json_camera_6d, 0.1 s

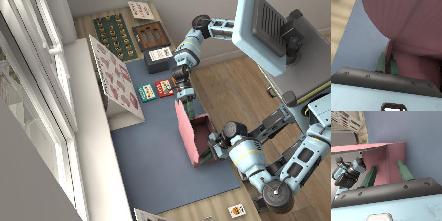R 111 25 1552, 18 98 -7, -29 12 95, 58. L 160 213 1446, -58 64 51, -30 -75 60, 9. Base. Camera 1326, -4 -62 -79
{"right": {"position": [0.111, 0.025, 1.552], "rotation": [-0.940, 0.155, -0.302, -0.286, 0.119, 0.951], "gripper": 0.058}, "left": {"position": [0.160, 0.213, 1.446], "rotation": [-0.761, -0.192, -0.620, -0.297, -0.747, 0.595], "gripper": 0.009}, "base": [0.000, 0.000, 0.000]}

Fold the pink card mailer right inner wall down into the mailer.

{"right": {"position": [0.117, 0.035, 1.546], "rotation": [-0.922, 0.091, -0.376, -0.382, -0.052, 0.923], "gripper": 0.058}, "left": {"position": [0.159, 0.213, 1.446], "rotation": [-0.760, -0.187, -0.622, -0.305, -0.743, 0.596], "gripper": 0.000}, "base": [0.000, 0.000, 0.000]}
